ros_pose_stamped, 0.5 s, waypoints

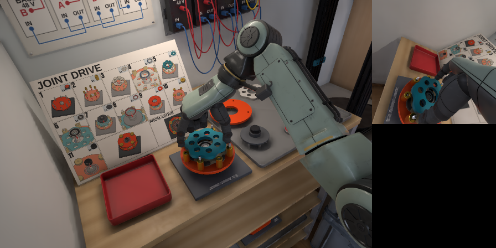R 541 56 102, 1 2 -100, 45 89 2, 66, tips 20 -2 149, 20 113 150, 8 53 76, -14 51 68. Base. Camera 155 265 504, 72 -31 -62, -48 -87 -11
pose: {position: {x: 0.5414, y: 0.0560, z: 0.1023}, orientation: {x: 0.233, y: 0.972, z: 0.012, w: 0.002}}
gripper: {position: 0.0663}
thumb: {thumb_x: 0.0197, thumb_y: -0.0022, thumb_z: 0.1487}
index: {index_x: 0.0196, index_y: 0.1130, index_z: 0.1505}
middle: {middle_x: 0.0080, middle_y: 0.0534, middle_z: 0.0763}
ring: {ring_x: -0.0135, ring_y: 0.0506, ring_z: 0.0678}
base: {forward: 0.0000, left: 0.0000, turn_left: 0.000}

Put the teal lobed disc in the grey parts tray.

pose: {position: {x: 0.5419, y: -0.0016, z: 0.1311}, orientation: {x: 0.297, y: 0.955, z: 0.010, w: 0.000}}
gripper: {position: 0.0522}
thumb: {thumb_x: 0.0202, thumb_y: 0.0114, thumb_z: 0.1499}
index: {index_x: 0.0199, index_y: 0.0997, index_z: 0.1518}
middle: {middle_x: 0.0080, middle_y: 0.0535, middle_z: 0.0761}
ring: {ring_x: -0.0135, ring_y: 0.0507, ring_z: 0.0675}
base: {forward: 0.0001, left: 0.0000, turn_left: 0.000}
